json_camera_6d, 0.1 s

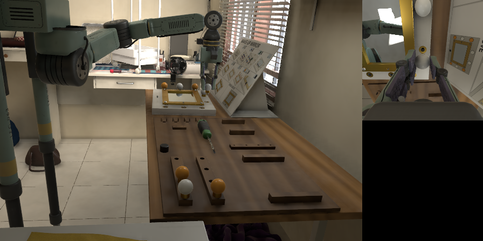R 108 -143 1227, -5 94 33, 100 2 8, 27. Base. Camera 366, 5 -94 -33
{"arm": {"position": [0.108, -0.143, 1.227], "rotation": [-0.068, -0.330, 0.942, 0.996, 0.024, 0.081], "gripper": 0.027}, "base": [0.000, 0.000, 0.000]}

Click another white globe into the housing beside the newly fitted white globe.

{"arm": {"position": [0.108, -0.132, 1.232], "rotation": [-0.067, -0.335, 0.940, 0.997, 0.021, 0.079], "gripper": 0.000}, "base": [0.000, 0.000, 0.000]}
